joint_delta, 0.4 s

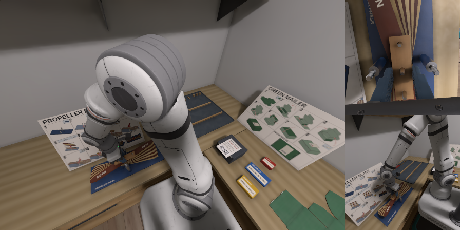R joints -45 13 128 -8 44 138, 337 245 89, 1 -13 -99, -100 -5 0, 29. Torso joints 427. Base. Camera -2 117 660, 64 -28 -71, -40 -92 0

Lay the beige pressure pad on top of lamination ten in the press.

R500504502499494501471 B500500500
